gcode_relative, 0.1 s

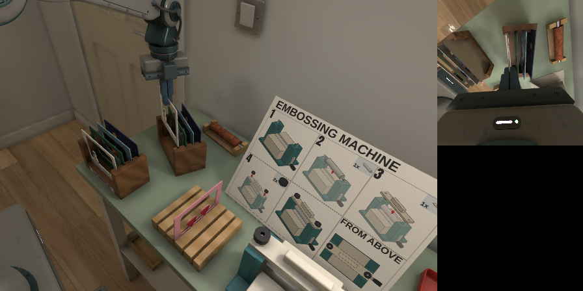R 565 180 208, -2 -6 -100, 96 -28 0, 1. Camera 226 -351 608, 54 51 -66, 74 -67 8

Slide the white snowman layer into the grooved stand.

G91 G1 X-0.4 Y-0.9 Z-3.5 A0.5 B-0.1 C0.0 S0.0
